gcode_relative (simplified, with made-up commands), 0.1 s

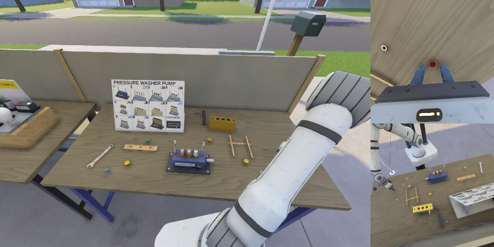R 330 -439 30, 0 0 -100, -87 -50 0, 40. Base. Camera 6 135 703, 73 -13 -67, -18 -98 0

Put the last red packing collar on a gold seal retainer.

G4 P0
